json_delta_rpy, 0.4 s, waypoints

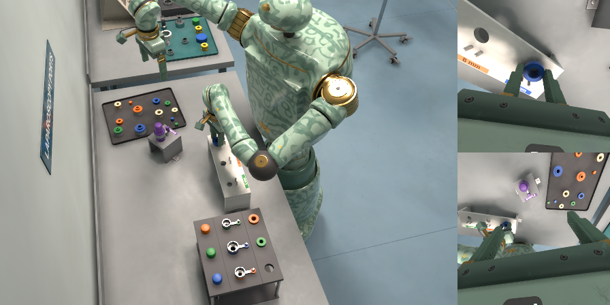R 463 -221 388, 0 0 -100, 0 -100 0, 110. L 343 -45 113, 1 0 -100, -2 -100 0, 35. Base. Camera 920 810 1254, -38 -52 -76, -80 59 0

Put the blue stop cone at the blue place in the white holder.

{"right": {"position": {"x": -0.2, "y": 0.1, "z": 0.2}, "rotation": {"roll": 0.0, "pitch": -0.1, "yaw": 0.0}}, "left": {"position": {"x": -0.3, "y": 0.5, "z": -9.4}, "rotation": {"roll": 0.0, "pitch": -0.1, "yaw": 0.0}, "grip": 0.29}}
